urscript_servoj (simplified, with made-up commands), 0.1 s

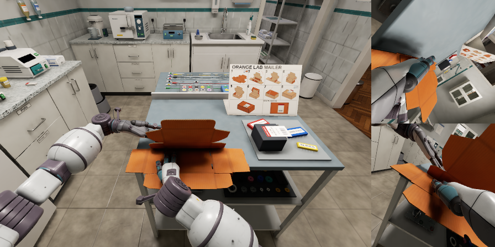R joints 42 16 -52 117 -14 -84 53, 612 64 810, 22 1 -97, 97 3 22, 35, tips 72 128 92, 38 176 121, 7 190 125. L joints 68 32 -40 59 138 -87 87, 800 134 1010, -12 -79 60, 8 60 80, 39, tips 73 -128 92, 37 -177 119, 4 -197 117. Torso joints 481. Base. Head 0 38. Camera 200 -1 1456, 79 0 -62, 0 -100 0
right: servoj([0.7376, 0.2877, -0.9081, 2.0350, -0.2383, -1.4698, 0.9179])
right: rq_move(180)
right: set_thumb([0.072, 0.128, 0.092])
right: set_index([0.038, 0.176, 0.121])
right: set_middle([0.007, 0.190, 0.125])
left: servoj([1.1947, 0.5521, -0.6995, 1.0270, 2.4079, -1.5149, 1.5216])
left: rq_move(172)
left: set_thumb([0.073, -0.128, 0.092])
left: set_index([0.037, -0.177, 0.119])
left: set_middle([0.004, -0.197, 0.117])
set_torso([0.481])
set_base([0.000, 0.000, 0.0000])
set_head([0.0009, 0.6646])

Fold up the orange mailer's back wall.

right: servoj([0.7493, 0.2746, -0.8875, 2.0074, -0.1580, -1.5101, 0.8908])
right: rq_move(213)
right: set_index([0.037, 0.174, 0.122])
right: set_middle([0.008, 0.171, 0.143])
left: servoj([1.2589, 0.4846, -0.6985, 0.8367, 2.4109, -1.6148, 1.4672])
left: rq_move(168)
left: set_middle([0.004, -0.200, 0.111])
set_base([0.000, 0.000, -0.0001])
